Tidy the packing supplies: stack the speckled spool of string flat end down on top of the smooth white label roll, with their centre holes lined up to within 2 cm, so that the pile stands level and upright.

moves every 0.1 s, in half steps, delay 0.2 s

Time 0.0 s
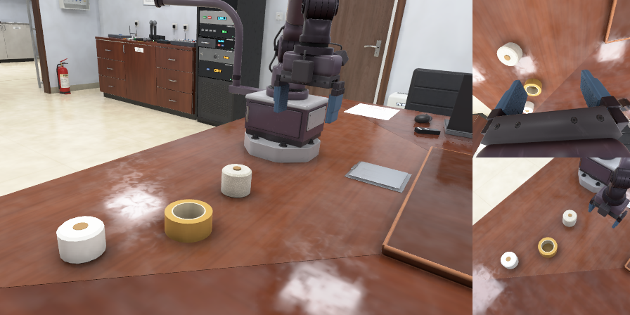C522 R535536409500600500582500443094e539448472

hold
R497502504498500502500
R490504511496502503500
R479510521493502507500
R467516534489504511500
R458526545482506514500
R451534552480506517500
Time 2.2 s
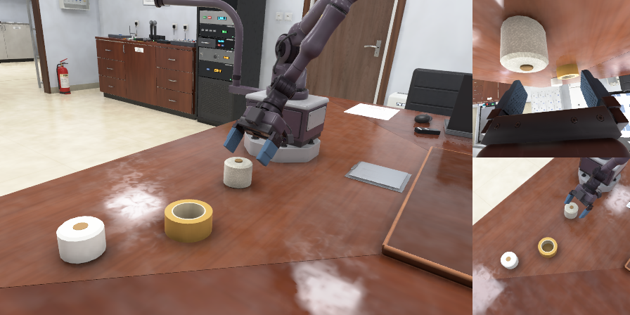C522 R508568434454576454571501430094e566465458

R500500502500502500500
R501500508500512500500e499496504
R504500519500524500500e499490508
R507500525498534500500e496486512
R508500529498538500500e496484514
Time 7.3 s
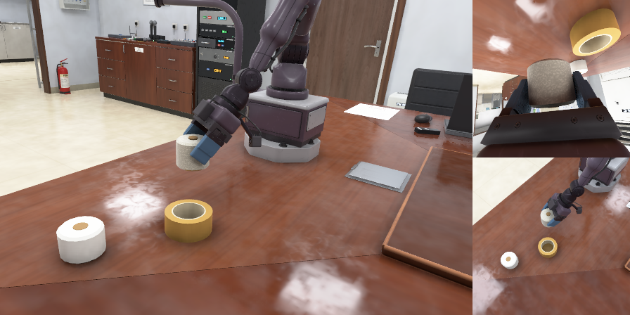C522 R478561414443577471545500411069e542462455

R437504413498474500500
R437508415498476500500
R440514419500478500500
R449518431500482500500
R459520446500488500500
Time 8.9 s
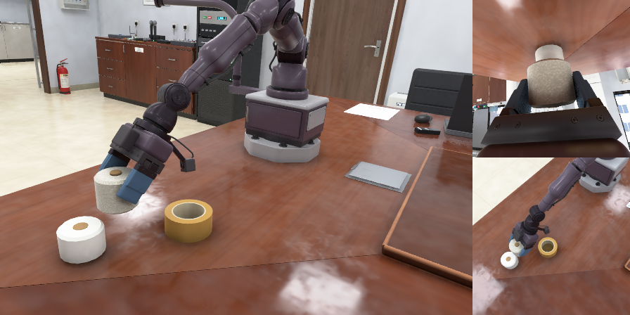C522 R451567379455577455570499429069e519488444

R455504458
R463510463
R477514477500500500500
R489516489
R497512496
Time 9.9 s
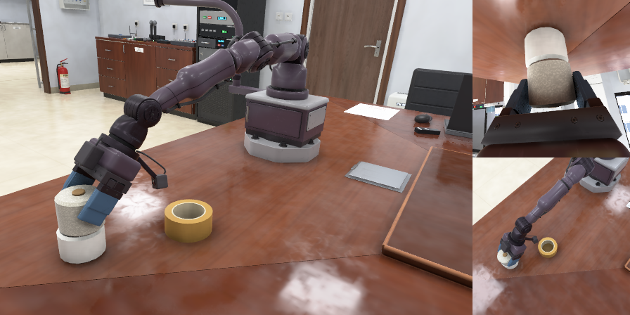C522 R440571368455577454571500430069e510511444

hold
hold
R500502500500500500525
hold
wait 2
R502494502
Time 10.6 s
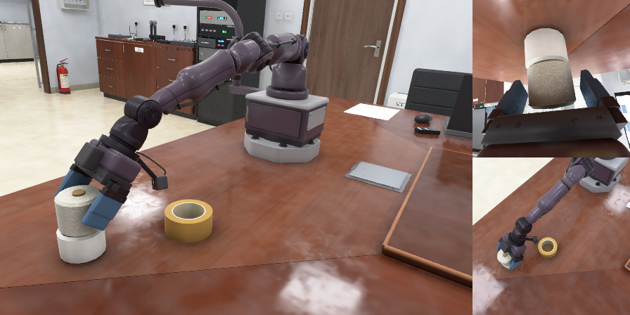C522 R440571368455577454571500430094e510511444

R505484505
R513468512
R519446521
R529432526e543410498
R531424528
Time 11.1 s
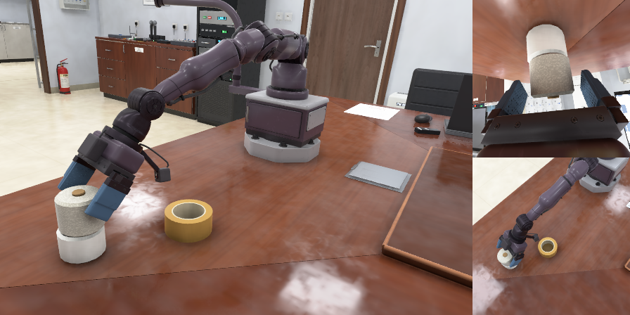C522 R442567370455576454571500430094e512506443

R527430528
R523440523
R518456519
R511470511
R505486507
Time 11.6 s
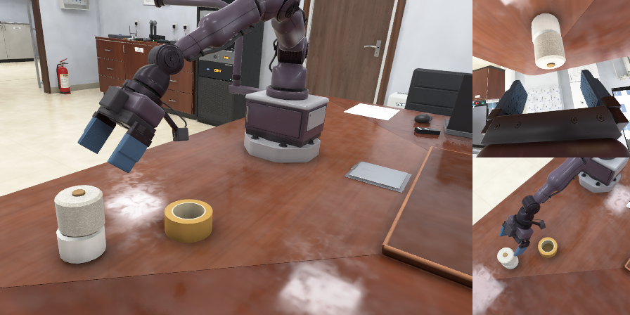C522 R449549377455576454571500430094e522484445

R502494502
hold
hold
hold
hold
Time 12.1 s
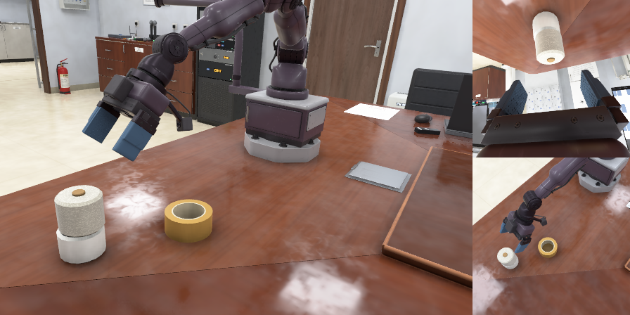C522 R450546378455577454571500430094e524480447

hold
hold
hold
hold
hold
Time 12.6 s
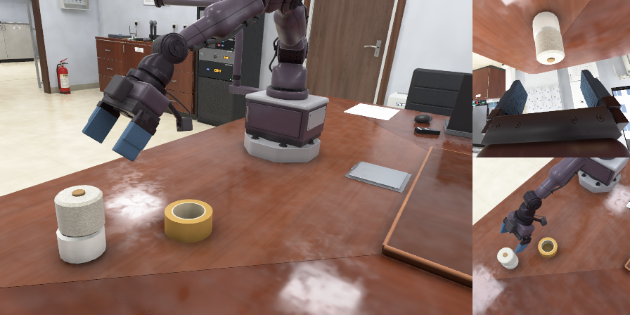C522 R450546378455577454571500430094e524480447

hold
hold
hold
hold
hold
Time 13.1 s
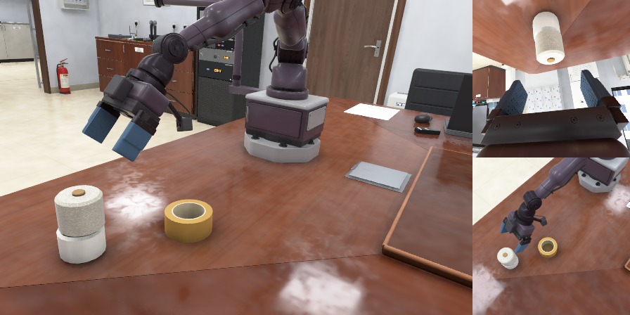C522 R450546378455577454571500430094e524480447

done
